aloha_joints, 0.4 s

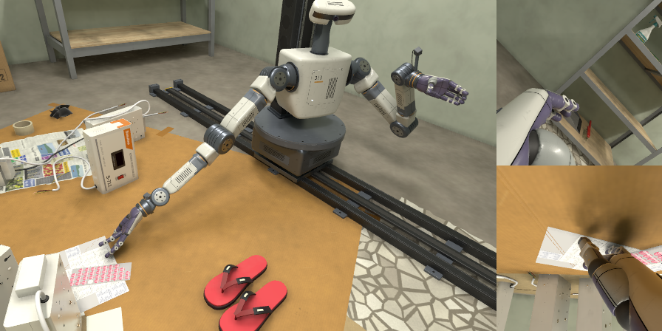R joints 17 49 56 13 57 7 162, 241 -971 104, -7 -97 22, 41 -23 -89, 17, tips 56 104 74, 23 118 119, 0 153 99, -17 145 97, -40 123 85. L joints 42 31 -15 141 8 -89 119, 539 198 589, 81 -58 -7, -58 -81 -4, 96, tips 15 12 123, 21 -106 124, 4 -106 125, -13 -107 122, -28 -104 102. Torso joints 17. Base. Camera 1220 -937 962, -73 40 -55, 44 90 7
[0.741, 0.544, -0.259, 2.461, 0.146, -1.553, 2.069, 1.00, 0.015, 0.012, 0.123, 0.021, -0.106, 0.124, 0.004, -0.106, 0.125, -0.013, -0.107, 0.122, -0.028, -0.104, 0.102, 0.303, 0.848, 0.973, 0.229, 0.987, 0.130, 2.824, 0.18, 0.056, 0.104, 0.074, 0.023, 0.118, 0.119, 0.000, 0.153, 0.099, -0.017, 0.145, 0.097, -0.040, 0.123, 0.085, 0.017, 0.000, 0.000, 0.000]

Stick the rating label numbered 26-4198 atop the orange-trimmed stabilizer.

[0.744, 0.543, -0.261, 2.461, 0.146, -1.555, 2.069, 1.00, 0.015, 0.012, 0.123, 0.021, -0.106, 0.124, 0.004, -0.106, 0.125, -0.013, -0.107, 0.122, -0.028, -0.104, 0.102, 0.312, 0.856, 0.944, 0.204, 0.976, 0.140, 2.846, 0.20, 0.056, 0.104, 0.074, 0.022, 0.118, 0.119, 0.004, 0.157, 0.095, -0.017, 0.145, 0.097, -0.040, 0.123, 0.085, 0.017, 0.000, 0.000, 0.000]
